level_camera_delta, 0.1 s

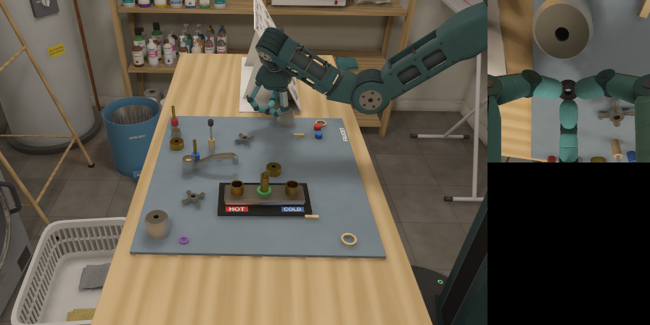R 75 626 1082, -9 99 4, -35 1 -94, 15, tips 0 -16 136, 14 8 136, -14 8 136. Base. Camera 680, 0 60 80, 100 -1 0

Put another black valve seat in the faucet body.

R504492465501482501485t500503498i495497497m505497497
